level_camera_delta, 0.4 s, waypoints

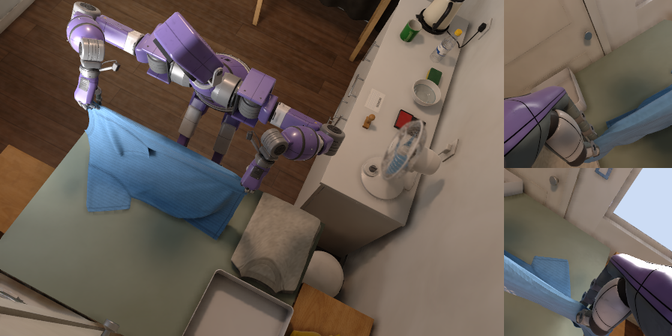R -343 1333 782, 11 99 6, -42 10 -90, 0, tips 16 31 123, 21 46 124, 3 45 124, -13 47 122. L 198 1333 522, -3 99 13, 41 -10 91, 1, tips 15 -30 124, 21 -46 124, 2 -46 125, -13 -47 122. Base. Camera 2426, 15 91 40, 99 -16 0

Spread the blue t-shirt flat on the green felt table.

R502501504501500499500t503530487i498481491m502492495r500500500 L502501505501500500499t504465484i498518490m502508494r500499500 B500500500
